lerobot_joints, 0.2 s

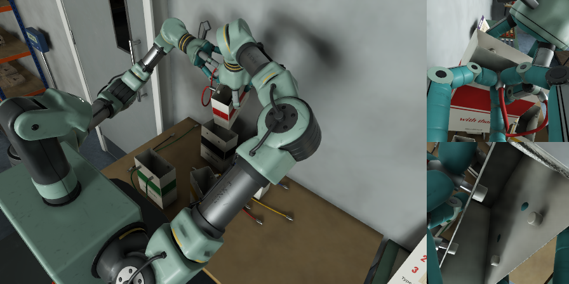R joints 131 16 -103 82 -94 87 -60, 572 -10 1342, 42 20 -88, 18 -97 -14, 66, tips 0 -46 146, 28 25 144, -30 27 146. L joints 82 23 -32 72 -94 95 -120, 582 35 1393, 2 -97 -22, -82 -14 56, 7, tips 0 12 132, 9 -5 131, -10 -7 132. Torso joints 454. Base. Camera -44 -408 1801, 59 44 -68, 64 -76 6
{"right_j1.pos": 130.8, "right_j2.pos": 16.4, "right_j3.pos": -103.5, "right_j4.pos": 81.5, "right_j5.pos": -93.9, "right_j6.pos": 86.7, "right_j7.pos": -59.6, "right_grip.pos": 47, "right_thumb_x.pos": 0.0, "right_thumb_y.pos": -45.5, "right_thumb_z.pos": 145.8, "right_index_x.pos": 28.2, "right_index_y.pos": 24.8, "right_index_z.pos": 144.1, "right_middle_x.pos": -29.8, "right_middle_y.pos": 27.0, "right_middle_z.pos": 145.8, "left_j1.pos": 82.1, "left_j2.pos": 22.8, "left_j3.pos": -31.8, "left_j4.pos": 71.8, "left_j5.pos": -94.3, "left_j6.pos": 95.2, "left_j7.pos": -120.2, "left_grip.pos": 5, "left_thumb_x.pos": 0.0, "left_thumb_y.pos": 12.3, "left_thumb_z.pos": 131.8, "left_index_x.pos": 8.6, "left_index_y.pos": -4.8, "left_index_z.pos": 130.6, "left_middle_x.pos": -9.8, "left_middle_y.pos": -6.5, "left_middle_z.pos": 132.4, "t1.pos": 453.5, "forward.pos": 0.0, "left.pos": 0.0, "turn_left.pos": 0.0}

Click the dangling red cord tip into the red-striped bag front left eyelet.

{"right_j1.pos": 131.2, "right_j2.pos": 15.5, "right_j3.pos": -103.5, "right_j4.pos": 81.1, "right_j5.pos": -93.9, "right_j6.pos": 87.0, "right_j7.pos": -60.4, "right_grip.pos": 36, "right_thumb_x.pos": 0.0, "right_thumb_y.pos": -35.9, "right_thumb_z.pos": 144.4, "right_index_x.pos": 27.6, "right_index_y.pos": 8.6, "right_index_z.pos": 142.8, "right_middle_x.pos": -23.8, "right_middle_y.pos": 20.9, "right_middle_z.pos": 144.8, "left_j1.pos": 81.9, "left_j2.pos": 22.1, "left_j3.pos": -32.1, "left_j4.pos": 71.9, "left_j5.pos": -94.5, "left_j6.pos": 94.7, "left_j7.pos": -120.0, "left_grip.pos": 5, "left_thumb_x.pos": 0.0, "left_thumb_y.pos": -4.7, "left_thumb_z.pos": 119.3, "left_index_x.pos": -12.4, "left_index_y.pos": 7.0, "left_index_z.pos": 110.6, "left_middle_x.pos": 13.3, "left_middle_y.pos": 7.7, "left_middle_z.pos": 110.3, "t1.pos": 453.5, "forward.pos": -0.1, "left.pos": -0.1, "turn_left.pos": 0.0}
